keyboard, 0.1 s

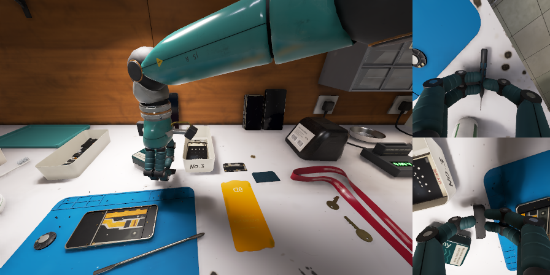R -101 258 295, 0 100 -1, -12 -1 -99, 12, tips 0 -17 130, 12 13 131, -12 12 131. L -376 291 95, 1 100 2, -64 2 -77, 2, tips 0 12 130, 12 -8 131, -12 -8 131. Base. Head -1 29. Camera 1047, 0 48 88, 100 0 0

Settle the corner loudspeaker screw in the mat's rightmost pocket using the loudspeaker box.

R> f1 w1 e7 x12 thumb 0 1 0 index 0 0 1 L> x2
